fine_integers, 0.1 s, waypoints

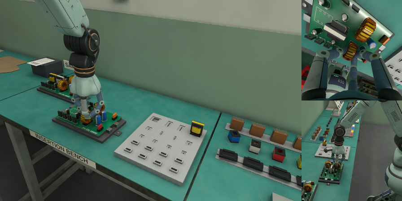R 403 90 48, 1 4 -100, 2 -100 -4, 14, tips 0 -21 145, 5 11 141, -5 11 141. Base. Camera -18 -348 432, 79 38 -48, 47 -88 6
40286,9048,4774,-31021,-345,-115,1364,0,-2107,14508,458,1058,14139,-545,1053,14077,0,0,0

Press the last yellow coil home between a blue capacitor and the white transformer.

40167,8948,4541,-31091,-119,-34,1477,0,976,12662,-1684,-956,12045,1496,-864,12114,29,41,-1
